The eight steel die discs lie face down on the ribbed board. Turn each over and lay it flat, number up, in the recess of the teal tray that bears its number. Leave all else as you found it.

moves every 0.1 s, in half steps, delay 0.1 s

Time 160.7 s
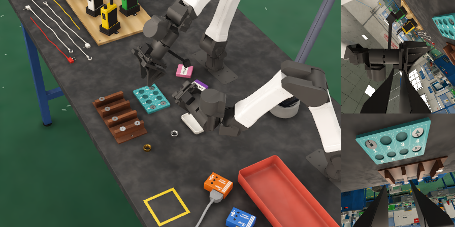C546 R480819596439573470543499410044 L510802571453499588427556462016

R461492353491494507500 L493500495413496665500
R457500348488492510500 L493500495413494665500
R461512351488490510500 L491492495413496669500
R476540375493486507500 L491480495412496673500
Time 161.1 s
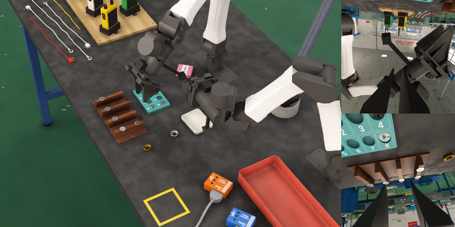C546 R477820577441574467548499413044 L511804572454501589412484455016

R493566408498482502500 L489466494414498675500
R504574446500484500500 L491458495424498663500
R508566473502486498500 L493454495435498642500
R508548487 L494460497452498606500
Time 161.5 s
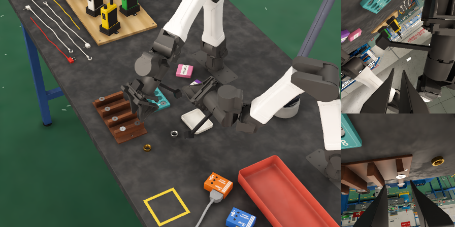C546 R475827562443573462554499416044 L510806571454503589446420474016

hold
hold
hold
hold
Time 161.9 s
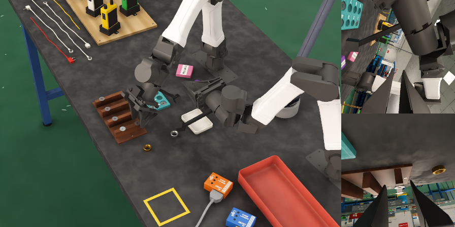C546 R476831561444573461556499417044 L509801571453500588482402491016

L504506503
R508518497504494499472
hold
hold
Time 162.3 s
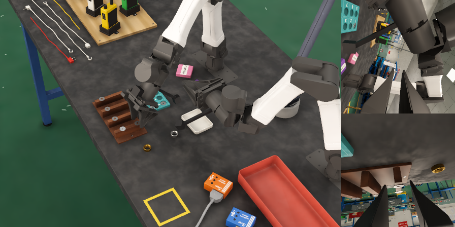C546 R475831561444573460557498418043 L509800570453500588486401493016

hold
R508514499502494498500
R506492501500482502497
R504466503499466508500
R508442503499452510500
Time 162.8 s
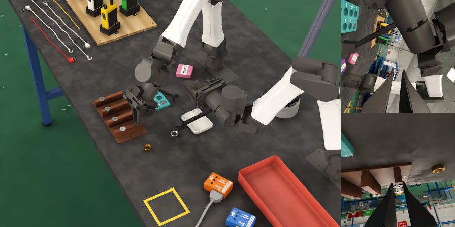C546 R475831561444572460558499418018 L509800570453500588487401493016

R516420502498442514500
R522400503496440516500
R534398503498438514500
R544408502500436514500
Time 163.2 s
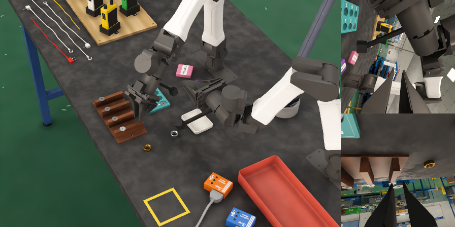C546 R476825561449570451570501428018 L509800570453500588487401493016

R550414501502436512500
R557416500500436514500
R563416499500434514500
R571416496500434516500
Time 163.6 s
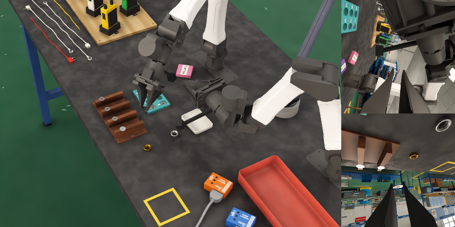C546 R482813561460567437587506451018 L509800570453500588487401493016

R576416495498432516500
R578418495498432516500
R581422496498432514500
R581424496498432514500
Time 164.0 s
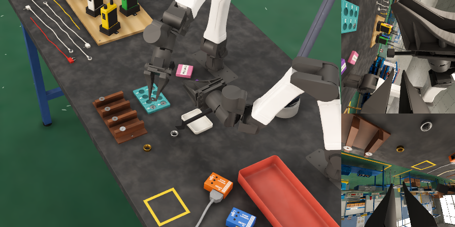C546 R489803561474564428596512476018 L509800571453500588487401493016

R581428496498434514500
R580434491500434514500
R579440485500434514500
R574450474500434512500
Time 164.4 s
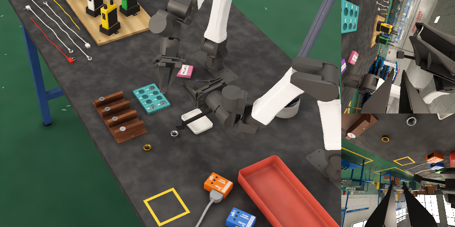C546 R498794560490562423598518502018 L509800571453500588487401493016

R567460467500436512500
R552474465501444510500
R537490467503454507500
R524500477503466505500
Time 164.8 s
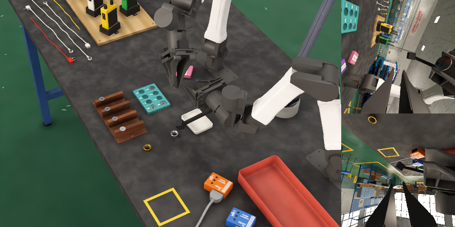C546 R506786555506561421593525527018 L509800571453500588487401493016

hold
hold
hold
hold
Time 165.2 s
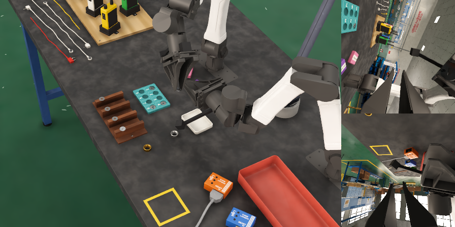C546 R508787553514562423589526537018 L509800571453500588487401493016

hold
R501500510508482503500 L504508503491498517500
R492506525513470508500 L504506503485498530500
R483506544518460513500 L504506503478498541500
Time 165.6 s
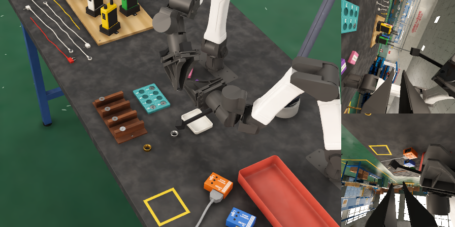C546 R508787554515563424588527539018 L509800571453500588487401493016

R477508559522454517500 L504508503475498549500
R477512573524454518500 L503510505472498553500
R486518579523452520500 L505512505472498553500
R497526587525452520500 L509514509475502545500
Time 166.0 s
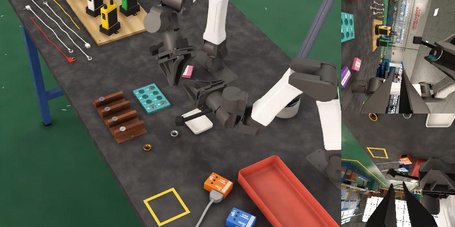C546 R503787559520570431579530553018 L509799570453499588505400502016

R507536590527454520500 L514514512480506538500
R520542584527456522500 L514514512486508526500
R530548573529458522500
R541552552529462520500
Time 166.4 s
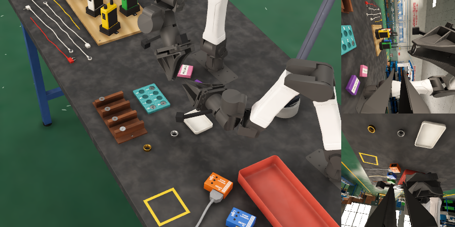C546 R503790568525577441567530568018 L509800571453499588521403510016

R545544527526466516500
R542520502514476514500
R530500490502486512500
R517494492
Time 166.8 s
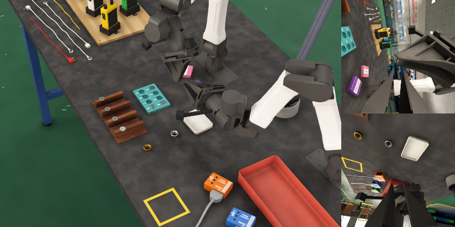C546 R509797573528585456551525582018 L510799571454499589526404512016

R507492497
hold
hold
hold
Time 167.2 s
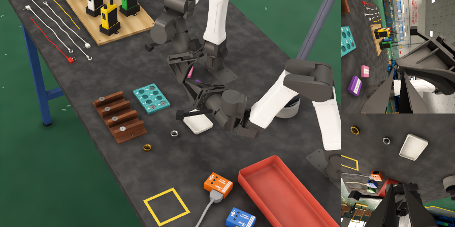C546 R511796572527586457548526584018 L510799571454499589526404512016

L507516507498502502484
R500494502497502504500
hold
hold
R500496500497502504516
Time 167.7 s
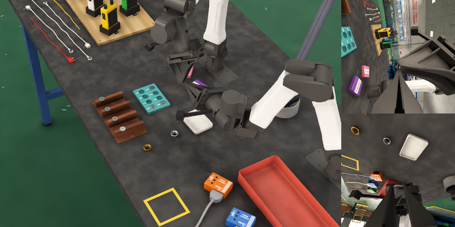C546 R511796572527586457549526583018 L510800571454499589526404513000

hold
hold
hold
R500494502
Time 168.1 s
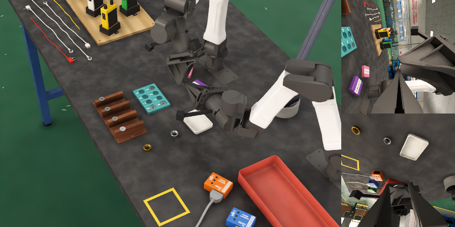C546 R510796572527586457549527583034 L510800571454499589526404513000

R493486505497500506500
R487478508495502505500 L505512505500504500500
R482480510492512503500 L498504498505502493500
R478482509486524498500 L491496493515500478500
R476484511481538493500 L489494490533500442500
R480490511477548489500 L489494492552502405500
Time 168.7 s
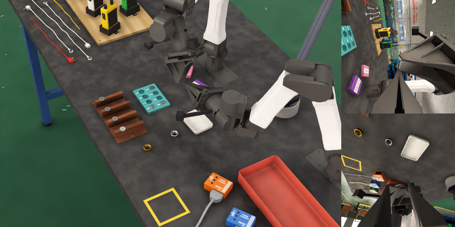C546 R508795573524585454552528580034 L510800571454499589523403511000

R486496514476552486500 L491488495569502373500
R488496514476556486500 L493480495578504352500
R489492517475558488500 L495472495584504342500
R493492517475560492500 L498476498587504335500
